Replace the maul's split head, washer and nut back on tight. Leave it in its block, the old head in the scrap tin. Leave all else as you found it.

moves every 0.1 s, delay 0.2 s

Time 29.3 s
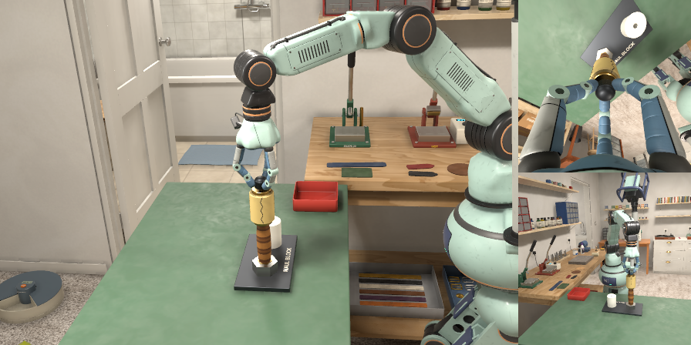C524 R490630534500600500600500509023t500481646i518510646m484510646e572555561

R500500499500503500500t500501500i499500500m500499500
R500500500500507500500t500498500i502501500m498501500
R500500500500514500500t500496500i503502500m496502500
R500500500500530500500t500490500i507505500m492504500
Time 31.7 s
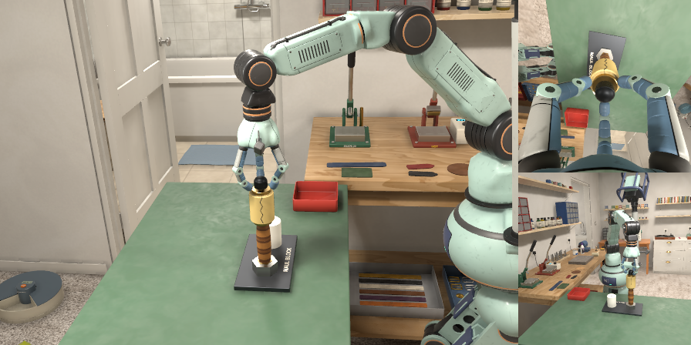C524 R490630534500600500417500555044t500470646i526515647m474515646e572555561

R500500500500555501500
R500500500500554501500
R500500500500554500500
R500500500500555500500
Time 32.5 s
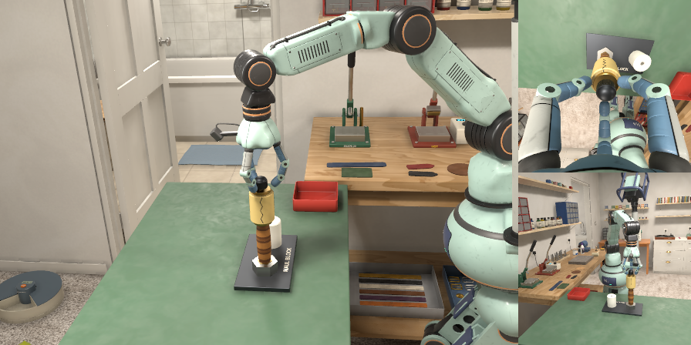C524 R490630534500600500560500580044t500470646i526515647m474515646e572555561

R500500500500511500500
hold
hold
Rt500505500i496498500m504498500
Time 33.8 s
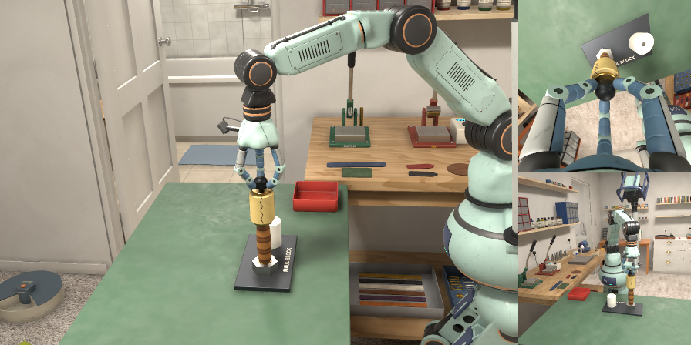C524 R490630534500600500586501551028t500480647i520512647m481511646e572555562

Rt500507497i491494496m506496497
Rt500512495i485491493m512493493
R500500500500497500500t500514494i482490491m516491491
R500500500500477499500
R500500500500456499500
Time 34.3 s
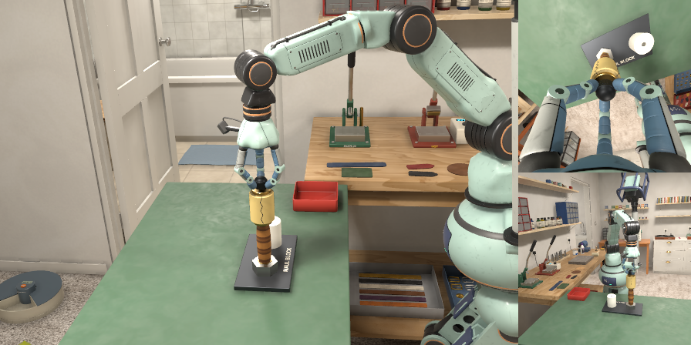C524 R490630534500600500586501551024t500481646i519511647m483510646e572555562

R500500500500446500500i485489492
R500499500500444500500
R500499500500444499500
R500500500500444499500
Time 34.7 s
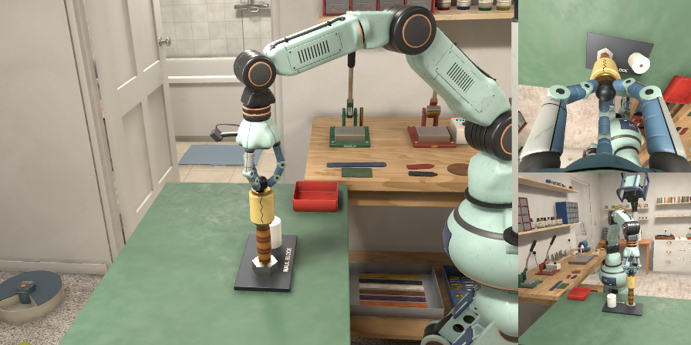C524 R490630534500600500539500592024t500482646i518512646m483509646e572555561

R500500500500443500500
R500499500500444500500m516493492
R500499500500444499500
R499500500500444499500
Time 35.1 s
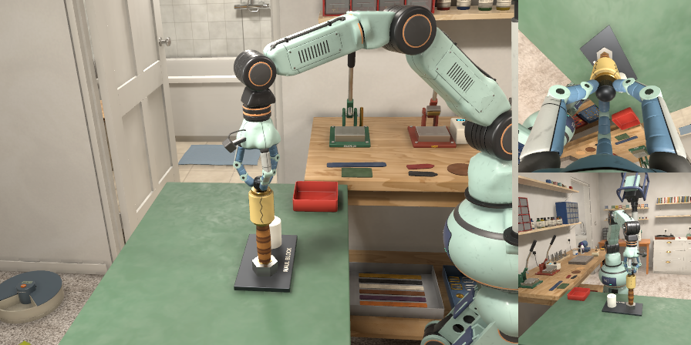C524 R490630534500600500457500590024t500482646i518512646m483509646e572555561

R499500500499444499500
R500499500499443499500
R500500499500444500500
R500500499500445500500
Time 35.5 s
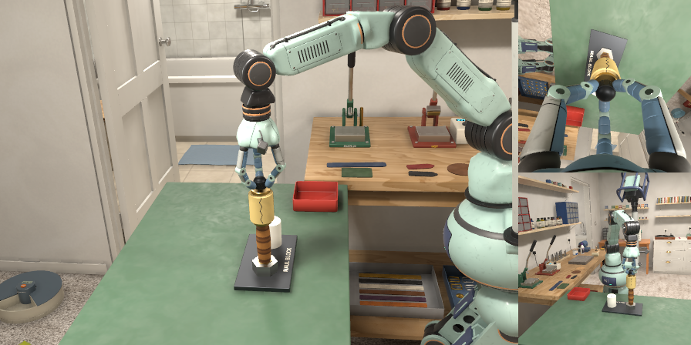C524 R490630534500600500404500529024t500482646i518512646m483509646e572555561

R500499499500443499500i485488492m517494492
R500500500500443499500
R500500500500443500500
R500500500500443500500
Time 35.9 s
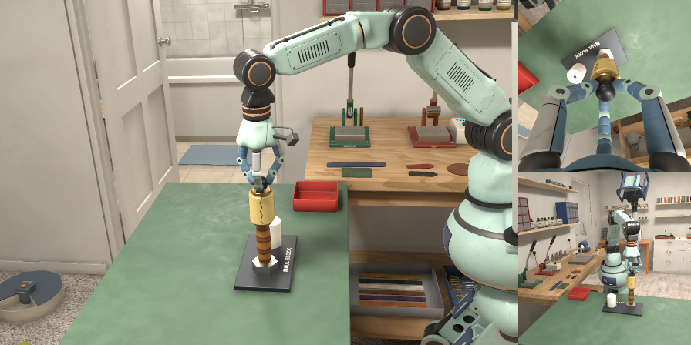C524 R490630534500600500414500449024t500482646i518512646m483510646e572555561

R500500500500444499500
R500500500500445499500
R500500500500445500500
R501500500500445500500
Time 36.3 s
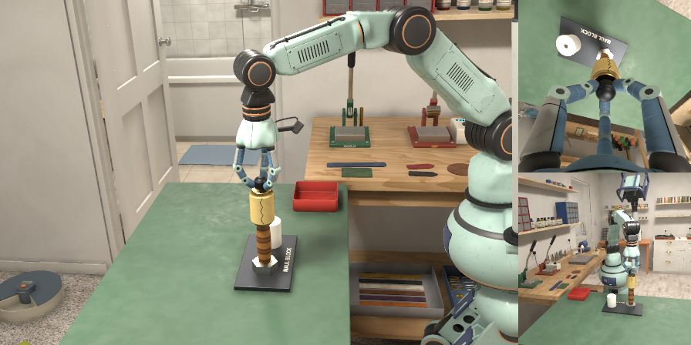C524 R490630534500600500481500402024t500482646i518511647m483510646e572555561

R501499499500443499500
R500500499500443499500
R500500500500444500500
R500500500500445500500
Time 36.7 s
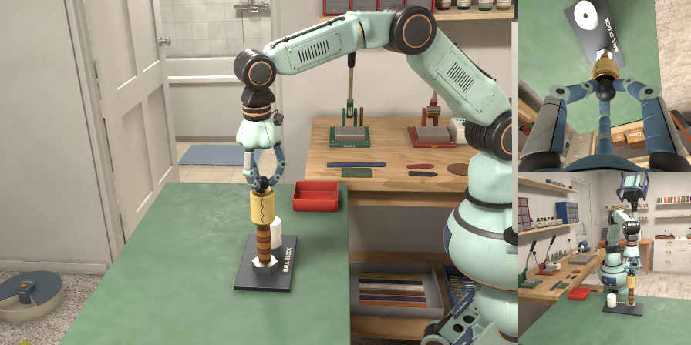C524 R490630534500600500559500420024t500482646i518511647m483510646e572555561

R500500500500443499500
R500500500500447499500
R500500500499468500500
R500500500499488500500
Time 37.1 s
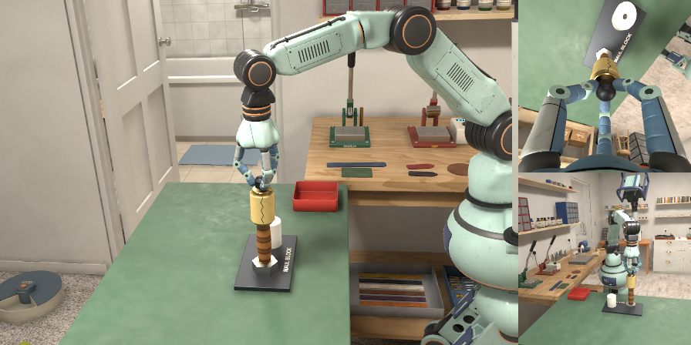C524 R490630534500600501599500490024t500482646i518511647m483510646e572555561

R500500500500498500500
Rt499513494i484489491m515494493
hold
R500500500500501500500t500508497i490493495m509496496
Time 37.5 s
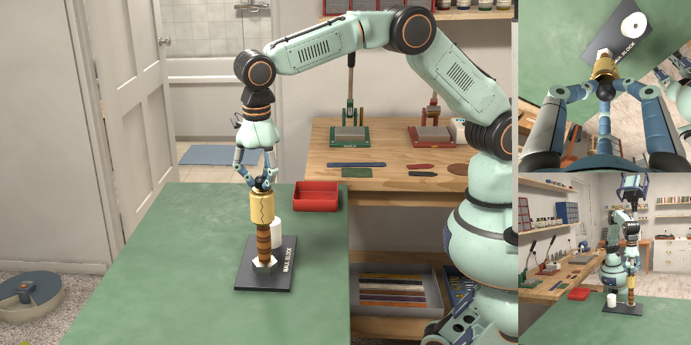C524 R490630534500600500600500509024t500482646i518511647m483510646e572555561

R500500500500502500500t500501499i498499499m502499499
R500500500500505500500t500498500i501501500m499501500
R501500500500509500500t500496500i503502500m497502500
R501500500500518500500t500492500i506504500m493504500
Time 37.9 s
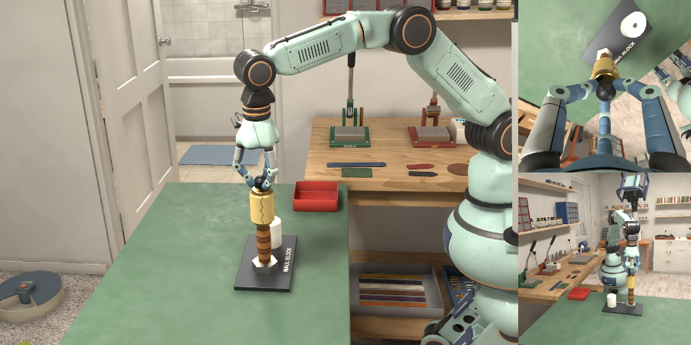C524 R490630534500600500600500507025t500481646i519512647m483511646e572555561

R500500500500535500500t500489500i508504500m491504500
R500500500500548501500i505502500m494503501
R500500500500553501500t500496500m497501500
R500499500500555500500t500501500
